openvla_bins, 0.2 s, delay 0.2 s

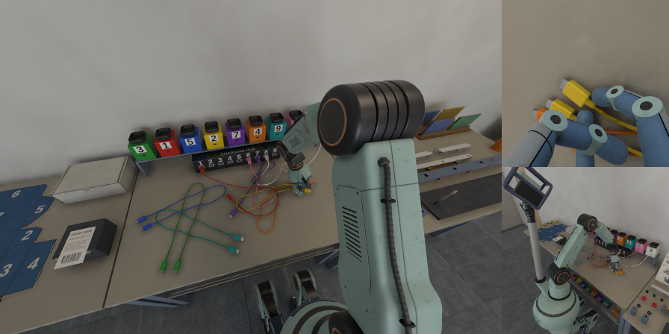R 238 97 750, 40 69 61, -88 9 48, 25, tips 0 28 102, 15 8 146, -15 8 146. Base. Camera 644, 0 -66 -75

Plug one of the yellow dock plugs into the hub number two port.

128 128 128 128 128 128 52 128 128 128 129 129 129 127 130 129 128 128 128
